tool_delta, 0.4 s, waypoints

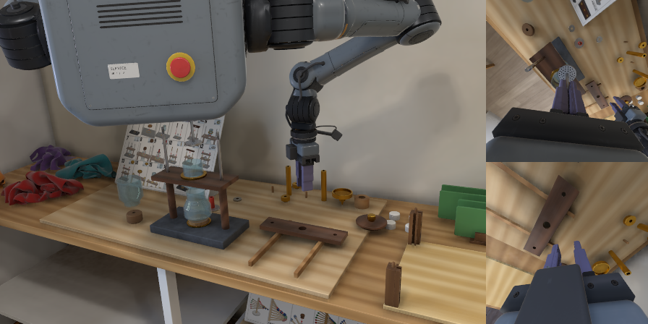R 137 469 1147, -1 100 -1, -25 1 97, 28. L -162 278 1215, 0 100 0, 96 0 26, 6. Base. Camera 611, -2 33 95, 100 7 0

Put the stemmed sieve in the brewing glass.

R500500500 L451485507500500500494 B500500500
